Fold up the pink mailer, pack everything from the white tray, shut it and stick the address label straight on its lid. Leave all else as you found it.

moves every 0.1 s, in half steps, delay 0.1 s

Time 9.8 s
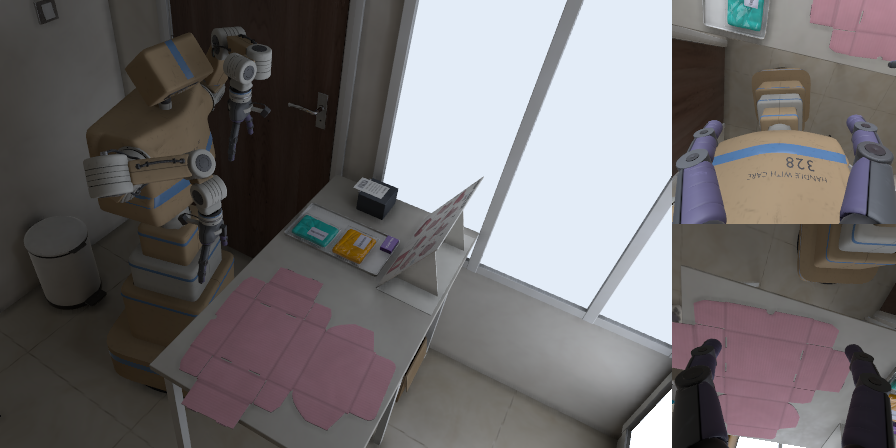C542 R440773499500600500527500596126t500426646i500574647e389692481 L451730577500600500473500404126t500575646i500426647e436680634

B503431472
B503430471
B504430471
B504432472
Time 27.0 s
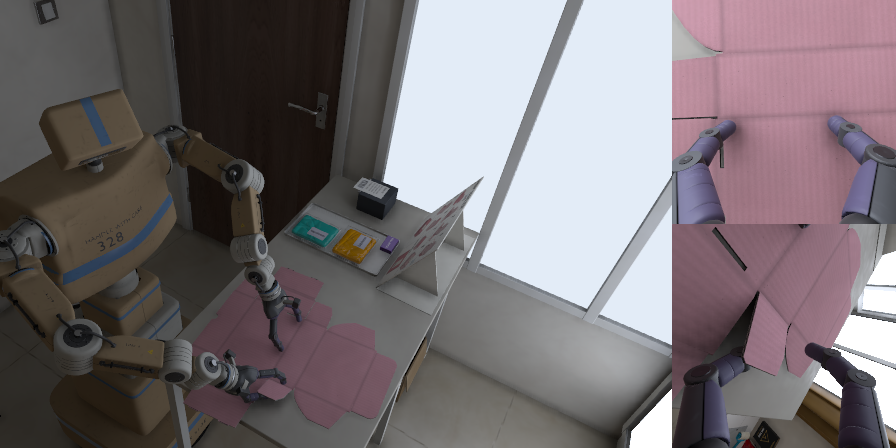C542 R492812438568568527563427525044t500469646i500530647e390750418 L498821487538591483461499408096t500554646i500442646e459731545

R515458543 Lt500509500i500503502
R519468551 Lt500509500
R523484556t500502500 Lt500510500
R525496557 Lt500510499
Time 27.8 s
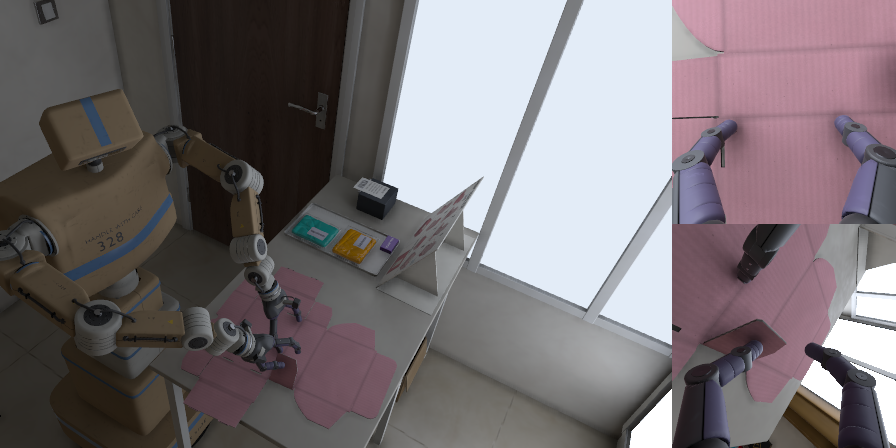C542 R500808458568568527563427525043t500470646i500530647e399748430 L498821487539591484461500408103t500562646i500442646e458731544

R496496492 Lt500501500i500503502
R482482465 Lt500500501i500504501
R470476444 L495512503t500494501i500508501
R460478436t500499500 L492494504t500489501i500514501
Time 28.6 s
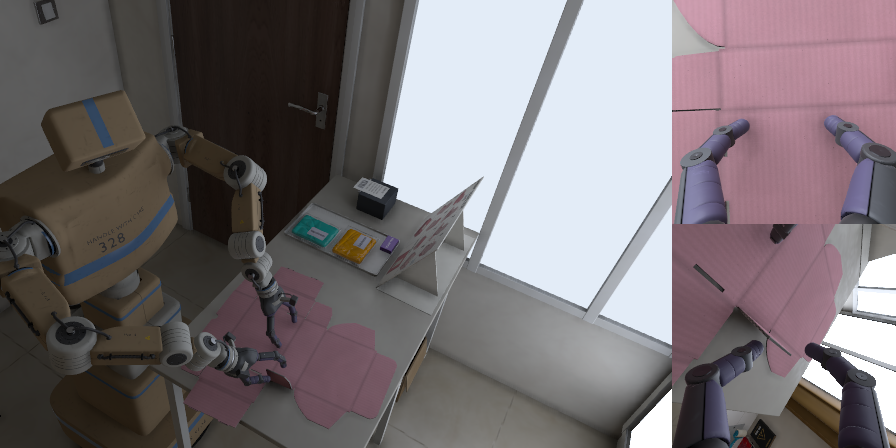C542 R486804441569568526563426525043t500470646i500530647e382745410 L493818489538591484460500408075t500549647i500458648e461726548

R406510504 L416494542
R405514519 L415498541t500503500
R403514526 L417500540
R403512531 L424502538i500499500
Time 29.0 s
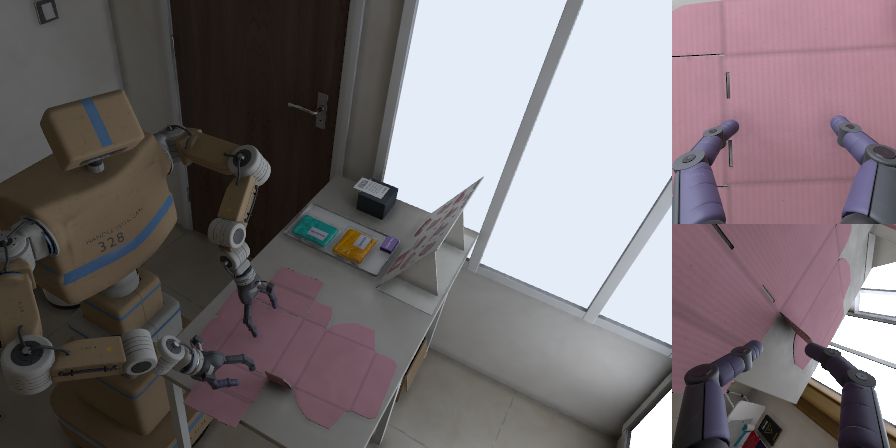C542 R466806442569568526563426525044t500469646i500530647e366747400 L475817497538591483460500408098t500558646i500443646e462723551

R401514532e438506477 L439506530
R403514531 L462514519
R415512527 L482520511
R432508521 L494524506
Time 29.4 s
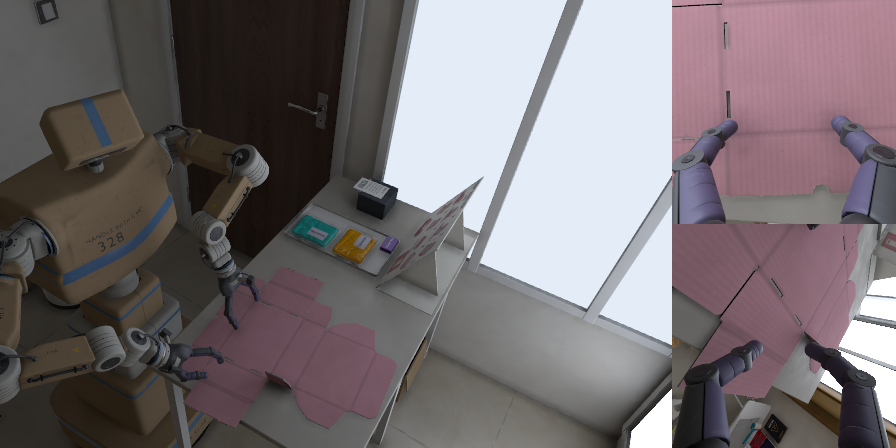C542 R445809447569568526563426525044t500469646i500530647e352749396 L465819502538591484460500408099t500558646i500443646e461724549

R457504515 L499522504
R480502508 L499520504
L499522504
Li500501501
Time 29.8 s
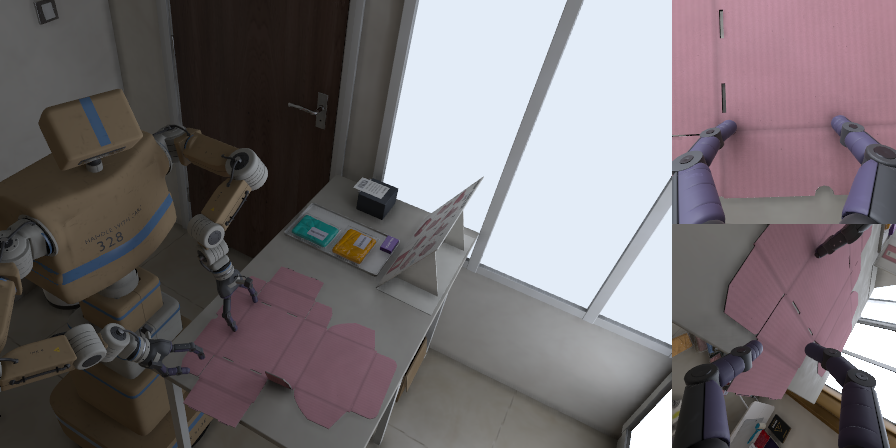C542 R438810450569568527563426525044t500469646i500530647e349750396 L464821502538591483460500408100t500558646i500442646e461726549

hold
Li500502502
hold
R501506503
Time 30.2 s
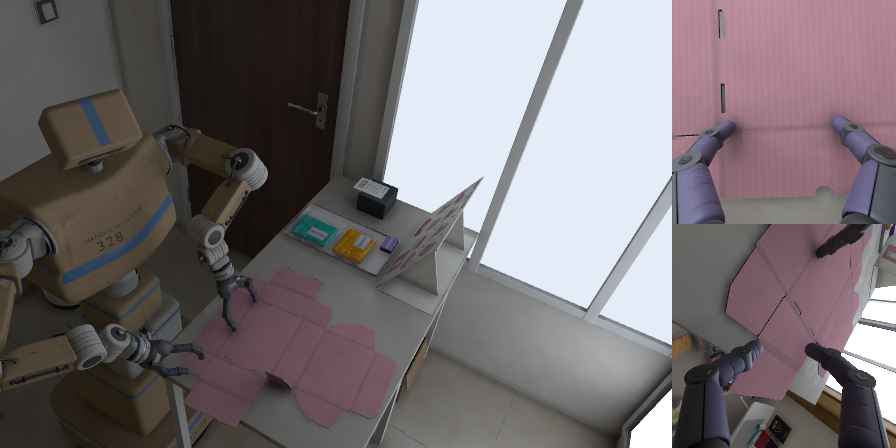C542 R438810450568568527563427525044t500469646i500530647e349750396 L464821502538591483460500408100t500558646i500441646e461726549

R499524502 Li500503502
R499534502
R501532504 Lt500500501i500503502
R503520509
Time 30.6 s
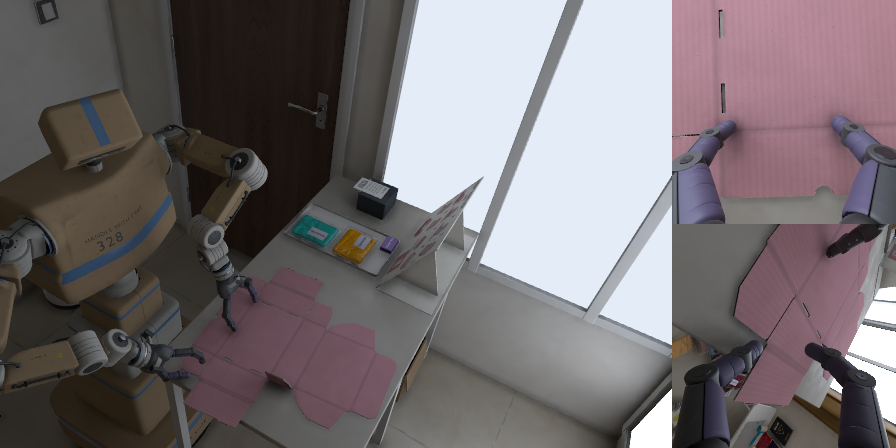C542 R438817450568568527563427525044t500469646i500530647e349753396 L464821502538591483460500408100t500558646i500441646e461726549

R505506516
R506502521 Li500504502
R506500521t500497501 Li500504503
R506500521502498501500t500496501
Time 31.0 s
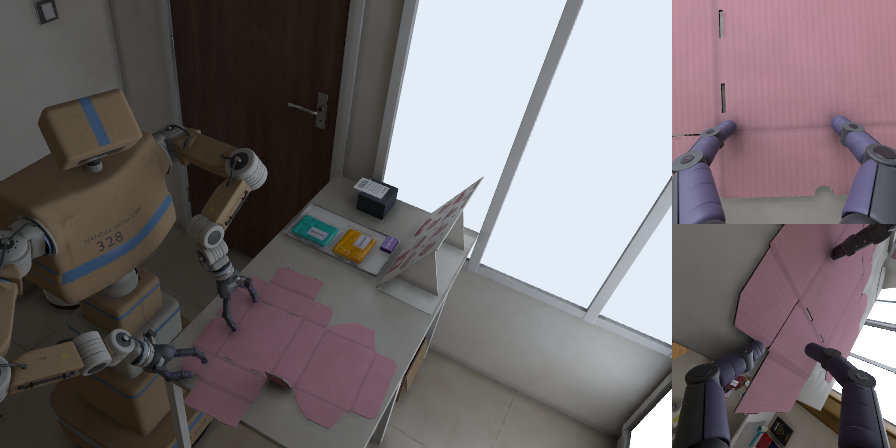C542 R439817451568568526563427526042t500471645i500530647e351754397 L464821502538591483460500408100t500557646i500441646e461726549

Lt500501501
R504498518 Li500505502
R504492518 Li500506502
R504482520t500498502
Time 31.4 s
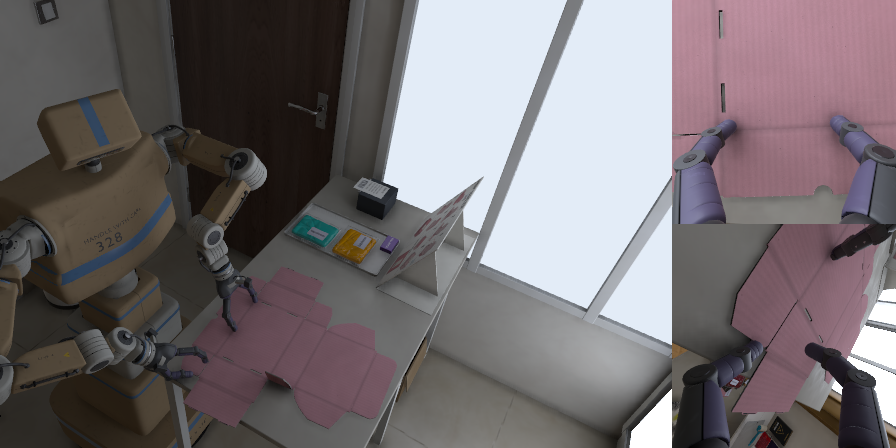C542 R439817452568569526563428527045t500468646i500530647e353754397 L464821502538591484460500408099t500557646i500441647e461726549

R501472522
R503464522e509480499 Li500506501
R508456528t500507500e517474499 Lt500502500
R511454535t500509499
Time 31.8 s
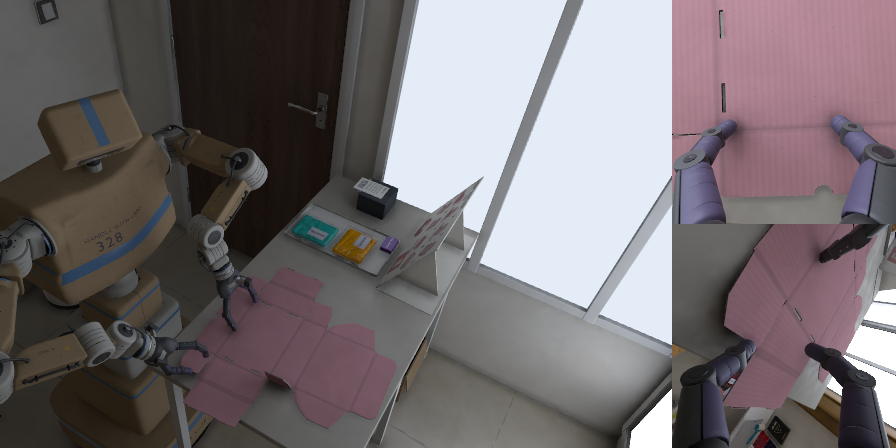C542 R440810453568569526563428527053t500461648i500530647e355749397 L464821502538591483460500408099t500557646i500441647e461726549

R515458545t500512499
R509470530t500513498
R497490501t500512498 Li500509501
R489514471t500508499 Lt500505500
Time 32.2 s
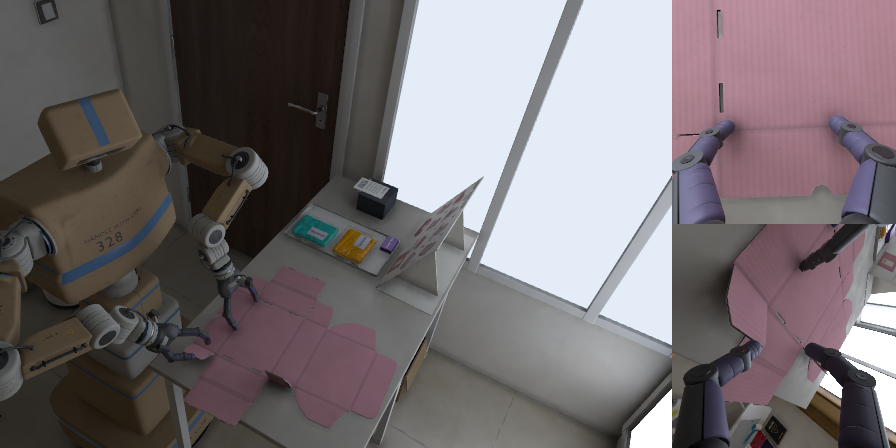C542 R441804457567569527564428527041t500472646i500530647e357746397 L465821503538591483460500409099t500557646i500440646e462726550

R480530453t500501500 Li500509501
R482530460t500496501 Li500509502
R490516480t500495501
Lt500505500i500510502
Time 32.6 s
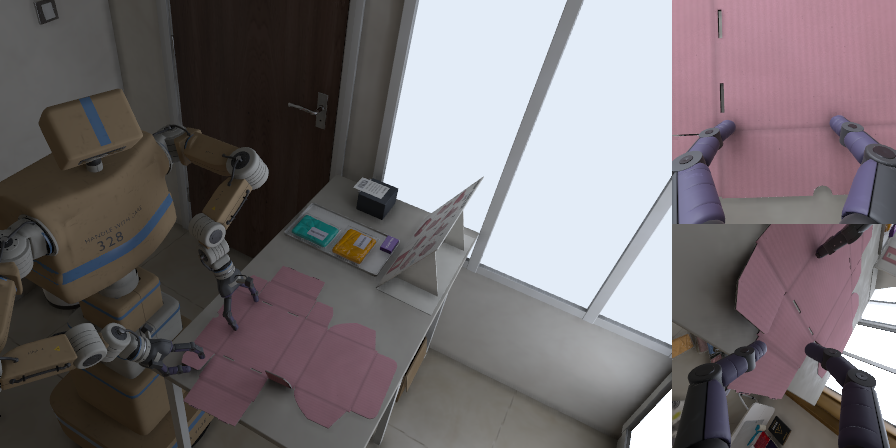C542 R437810449568568527563427526042t500472646i500530647e348749395 L465821503538591483460499409099t500557646i500440646e462726550

Rt500498500 Li500511502
hold
R500508506 Li500512502
R502526513500502500500 Lt500506500
R504536514 Li500512503
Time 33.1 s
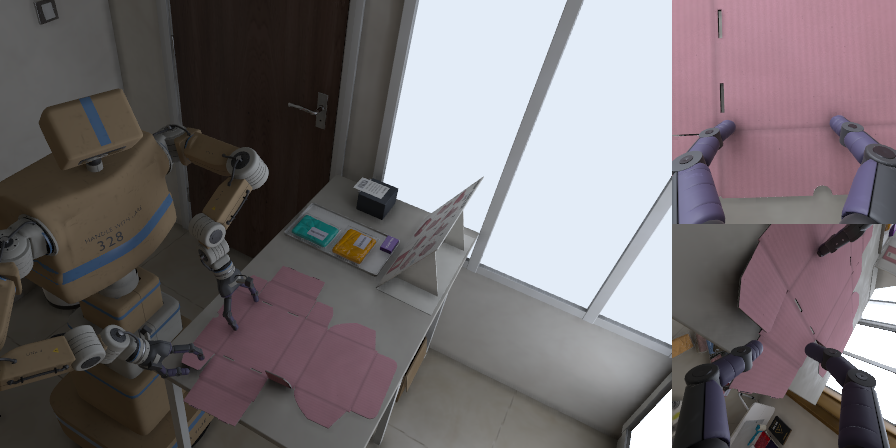C542 R438812450568568527563427525044t500470646i500530647e349751396 L465821503538591483460500409099t500557646i500441646e462726550

R503532511 Li500513503
R503520511 Lt500506500
R506506515
R506502519 Li500513502
